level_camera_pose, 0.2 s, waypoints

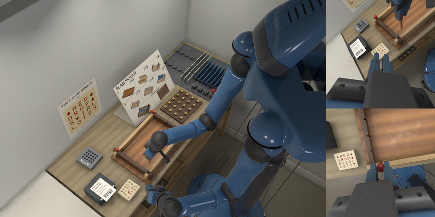R -46 1406 791, -21 96 16, 59 -1 81, 18. L -42 1338 583, -43 62 66, 88 45 16, 10. Base. Camera 1580, 1 79 62, 100 -2 0
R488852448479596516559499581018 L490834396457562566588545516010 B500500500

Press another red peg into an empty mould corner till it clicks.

R487853439479596516559500581000
